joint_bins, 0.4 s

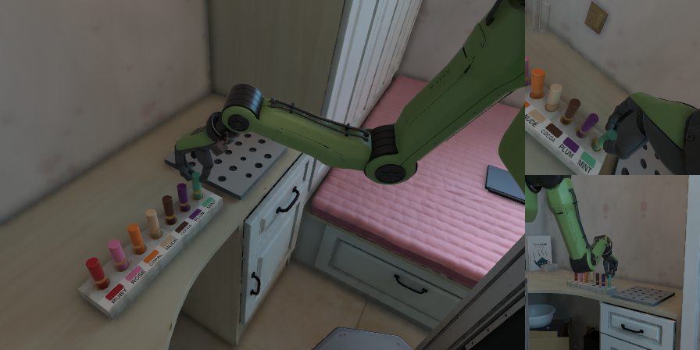R joints 12 11 97 -73 19, 551 -254 97, 0 0 -100, 95 -30 0, 15, tips 15 30 124, 24 60 125, 7 60 125, -10 42 56. Torso joints 767. Camera 370 276 601, 5 -74 -67, -99 -12 6

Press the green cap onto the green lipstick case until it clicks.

137 131 162 84 132 68 128 124 128 128 133 128 128 134 128 128 128 131 128
